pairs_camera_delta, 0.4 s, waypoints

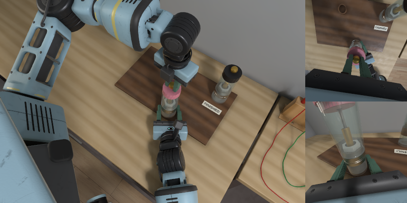R 59 27 817, 1 -73 68, 100 1 0, 57. L 59 -50 674, -1 46 89, 75 59 -30, 20. Base. Camera 774, 1 -46 -89

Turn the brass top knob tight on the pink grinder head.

R: position x=+0 y=+0 z=+0 rotation rx=+0.1 ry=-0.1 rz=+0.0 grip=-11 | L: position x=+0 y=+1 z=+1 rotation rx=-0.2 ry=+24.8 rz=+47.4 grip=-20
